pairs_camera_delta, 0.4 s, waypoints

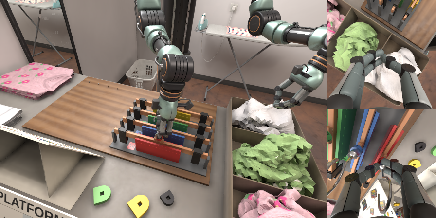R -12 77 582, -19 78 60, 24 63 -74, 4, tips 0 -12 145, 12 8 145, -12 11 146. L 407 -18 606, -46 74 49, -23 -63 74, 0, tips 0 6 144, 12 -3 146, -12 -3 146. Base. Camera 1397, 6 -76 -64

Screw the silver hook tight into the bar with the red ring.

R: position x=+2 y=+2 z=-1 rotation rx=-3.1 ry=+40.1 rz=+33.4 grip=-4 thumb thumb_x=+0 thumb_y=+13 thumb_z=-6 index index_x=+0 index_y=-4 index_z=-1 middle middle_x=+0 middle_y=-15 middle_z=-7 | L: position x=+0 y=+0 z=+0 thumb thumb_x=+0 thumb_y=+0 thumb_z=+0 index index_x=+0 index_y=+1 index_z=+0 middle middle_x=+0 middle_y=+1 middle_z=+0 | base forward=+0 left=+0 turn_left=+0.0
